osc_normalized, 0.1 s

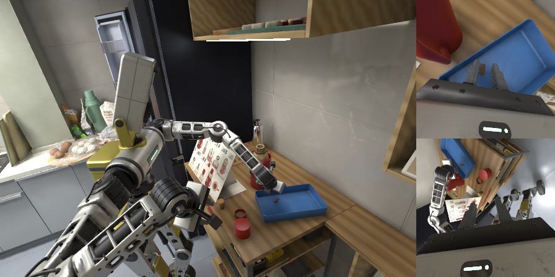R 343 -240 1167, 21 55 -81, -29 -76 -59, 42. L 611 157 892, 35 48 -81, 81 -58 1, 28. Base. Camera 453 -672 1630, -16 88 -46, 99 11 -12

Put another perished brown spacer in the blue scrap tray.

[0.000, 0.000, 0.000, 0.000, 0.000, 0.000, 0.25, -0.001, 0.006, 0.092, -0.018, 0.021, -0.008, 0.50, 0.000, 0.000, 0.000]
